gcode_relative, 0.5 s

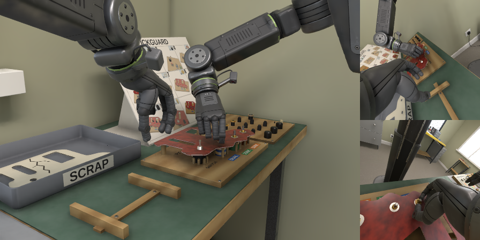R 439 -24 29, -11 -11 -99, -83 55 3, 5, tips 15 26 90, 15 52 91, 5 36 62, -8 33 55, -18 32 50. L 383 179 108, 0 0 -100, -38 92 0, 40, tips 13 -13 104, 20 -66 105, 6 -65 105, -8 -34 56, -18 -33 50. Base. Camera -68 461 273, 78 -57 -26, -59 -81 1

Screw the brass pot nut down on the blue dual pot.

T1 G91 G1 X1.3 Y-2.0 Z-0.6 A-0.3 B0.3 C-53.0 S0.0
T1 M100 (thumb) 1.1 7.2 -3.1
T1 M100 (index) 1.7 -6.9 -2.9
T1 M100 (middle) 0.1 -0.2 -3.7
T1 M100 (ring) 0.0 0.0 -3.1
T1 M100 (little) 0.9 0.4 -2.8
T2 G91 G1 X-0.1 Y-0.7 Z0.2 A0.0 B0.0 C0.0 S39.4
